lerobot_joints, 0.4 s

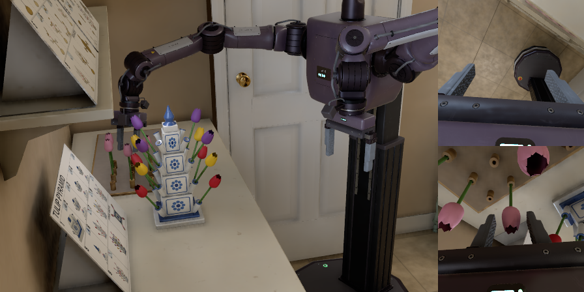R joints 97 38 -117 41 -61 28 70, 681 -403 158, 25 16 -95, -53 85 0, 48. L joints -25 130 29 109 -74 33 133, 445 334 298, 0 0 -100, 0 -100 0, 110. Torso joints 771. Base. Camera 1383 1105 852, -53 -75 -40, -80 60 -5
{"right_j1.pos": 96.7, "right_j2.pos": 38.1, "right_j3.pos": -116.5, "right_j4.pos": 41.4, "right_j5.pos": -61.1, "right_j6.pos": 27.6, "right_j7.pos": 69.5, "right_grip.pos": 43, "left_j1.pos": -25.0, "left_j2.pos": 130.2, "left_j3.pos": 28.7, "left_j4.pos": 109.3, "left_j5.pos": -74.0, "left_j6.pos": 32.6, "left_j7.pos": 132.8, "left_grip.pos": 100, "t1.pos": 770.8, "forward.pos": 0.0, "left.pos": 0.0, "turn_left.pos": 0.0}

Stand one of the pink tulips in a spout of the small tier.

{"right_j1.pos": 94.8, "right_j2.pos": 37.1, "right_j3.pos": -116.1, "right_j4.pos": 39.9, "right_j5.pos": -59.5, "right_j6.pos": 27.4, "right_j7.pos": 69.6, "right_grip.pos": 26, "left_j1.pos": -24.9, "left_j2.pos": 130.1, "left_j3.pos": 28.7, "left_j4.pos": 109.4, "left_j5.pos": -74.1, "left_j6.pos": 32.6, "left_j7.pos": 132.8, "left_grip.pos": 100, "t1.pos": 770.8, "forward.pos": 0.0, "left.pos": 0.1, "turn_left.pos": 0.0}
